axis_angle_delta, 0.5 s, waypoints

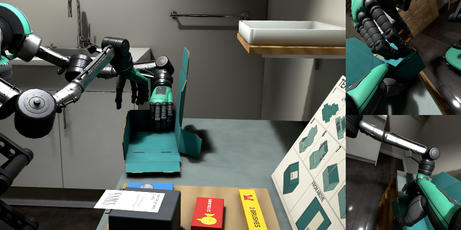R 491 77 911, -11 6 -99, 52 85 -1, 70, tips 15 4 124, 21 89 125, 4 90 126, -13 90 122, -28 91 108. L 583 114 819, -1 -9 -100, 11 99 -9, 3, tips 16 -52 122, 21 -72 125, 4 -70 124, -12 -68 121, -28 -70 109. Base. Camera 620 -1309 1245, 1 97 -26, 100 -1 1

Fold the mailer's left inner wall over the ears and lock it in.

right position: 0.0 0.0 0.0; gripper: 7.0; thumb: 0.0 0.0 0.0; index: 0.0 0.0 0.0; middle: 0.0 0.0 0.0; ring: 0.0 0.0 0.0; little: 0.0 0.0 0.0
left position: 0.0 0.0 0.0; rotation: 1.00 -0.01 0.00 3.4; gripper: 0.0; thumb: 0.3 -2.3 -1.2; index: -0.1 1.7 -0.4; middle: 0.0 0.7 -0.2; ring: 0.0 0.5 -0.2; little: 0.0 0.0 0.0
base: 0.0 0.0 0.0
